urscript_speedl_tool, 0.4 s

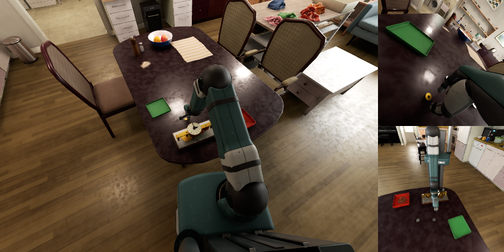R -10 830 614, 0 100 0, -27 0 96, 17, tips 15 24 124, 15 69 125, 6 43 74. Base. Camera 863, 0 84 54, 100 0 0

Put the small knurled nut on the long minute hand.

speedl(in_tool([0.031, -0.005, 0.041, 0.00, 0.01, -0.06]), a=5)
rq_move(210)
set_thumb([0.000, 0.000, 0.000])
set_index([0.000, 0.000, 0.000])
set_middle([0.000, 0.000, 0.000])
set_base([0.000, 0.000, 0.000])
